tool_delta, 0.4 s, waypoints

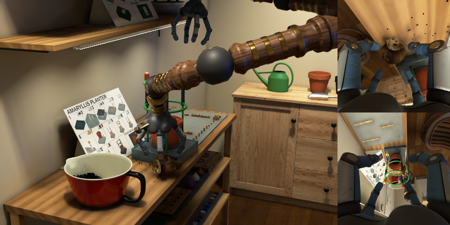R 99 278 2111, -14 97 -21, 22 -18 -96, 109, tips 0 -65 179, 64 0 179, 0 64 179, -64 0 179. L -23 661 1668, 8 98 19, -100 8 4, 108, tips 0 64 179, 64 0 179, 0 -63 179, -64 0 179. Base. Camera 775, 0 29 96, 100 0 0

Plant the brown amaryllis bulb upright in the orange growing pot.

R500499500500500500501t500501500i500500500m500500500r500500500 L500500568499499500501t500500500i500500500m500500500r500500500
